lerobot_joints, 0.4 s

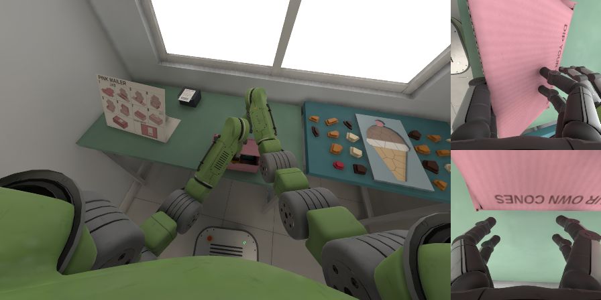R joints -14 41 10 50 139 119 64, 654 -63 878, 8 0 -100, 1 100 0, 100, tips 18 -58 147, 18 58 146, -18 57 147, -18 -57 147. L joints -28 -15 66 60 134 115 -14, 522 5 912, 32 -1 -95, 95 -3 32, 33, tips 18 30 145, 18 -19 143, -18 -20 143, -18 31 146. Torso joints 729. Base. Head 6 58. Camera 101 8 1561, 53 6 -85, 11 -99 0
{"right_j1.pos": -13.7, "right_j2.pos": 40.7, "right_j3.pos": 10.0, "right_j4.pos": 50.0, "right_j5.pos": 138.5, "right_j6.pos": 118.7, "right_j7.pos": 64.2, "right_grip.pos": 79, "right_thumb_x.pos": 18.3, "right_thumb_y.pos": -57.6, "right_thumb_z.pos": 146.8, "right_index_x.pos": 18.4, "right_index_y.pos": 58.2, "right_index_z.pos": 146.4, "right_middle_x.pos": -18.4, "right_middle_y.pos": 57.0, "right_middle_z.pos": 146.7, "right_ring_x.pos": -18.4, "right_ring_y.pos": -57.0, "right_ring_z.pos": 146.9, "left_j1.pos": -27.8, "left_j2.pos": -15.0, "left_j3.pos": 65.8, "left_j4.pos": 60.3, "left_j5.pos": 133.6, "left_j6.pos": 115.2, "left_j7.pos": -13.9, "left_grip.pos": 26, "left_thumb_x.pos": 18.4, "left_thumb_y.pos": 29.9, "left_thumb_z.pos": 145.1, "left_index_x.pos": 18.4, "left_index_y.pos": -18.9, "left_index_z.pos": 142.8, "left_middle_x.pos": -18.4, "left_middle_y.pos": -19.5, "left_middle_z.pos": 143.0, "left_ring_x.pos": -18.4, "left_ring_y.pos": 31.0, "left_ring_z.pos": 145.5, "t1.pos": 728.6, "forward.pos": 0.0, "left.pos": 0.0, "turn_left.pos": 0.0, "pan.pos": 6.1, "tilt.pos": 57.9}

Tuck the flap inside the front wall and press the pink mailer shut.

{"right_j1.pos": -13.7, "right_j2.pos": 40.7, "right_j3.pos": 10.0, "right_j4.pos": 49.9, "right_j5.pos": 138.5, "right_j6.pos": 118.7, "right_j7.pos": 64.1, "right_grip.pos": 78, "right_thumb_x.pos": 18.4, "right_thumb_y.pos": -57.7, "right_thumb_z.pos": 146.8, "right_index_x.pos": 18.4, "right_index_y.pos": 57.1, "right_index_z.pos": 146.4, "right_middle_x.pos": -18.4, "right_middle_y.pos": 57.0, "right_middle_z.pos": 146.6, "right_ring_x.pos": -18.4, "right_ring_y.pos": -57.0, "right_ring_z.pos": 146.8, "left_j1.pos": -27.8, "left_j2.pos": -15.0, "left_j3.pos": 65.5, "left_j4.pos": 60.1, "left_j5.pos": 133.8, "left_j6.pos": 115.1, "left_j7.pos": -13.9, "left_grip.pos": 56, "left_thumb_x.pos": 18.4, "left_thumb_y.pos": 45.7, "left_thumb_z.pos": 146.3, "left_index_x.pos": 18.4, "left_index_y.pos": -41.9, "left_index_z.pos": 146.8, "left_middle_x.pos": -18.4, "left_middle_y.pos": -42.5, "left_middle_z.pos": 147.0, "left_ring_x.pos": -18.4, "left_ring_y.pos": 43.5, "left_ring_z.pos": 147.5, "t1.pos": 728.4, "forward.pos": 0.1, "left.pos": 0.0, "turn_left.pos": 0.0, "pan.pos": 6.0, "tilt.pos": 57.9}
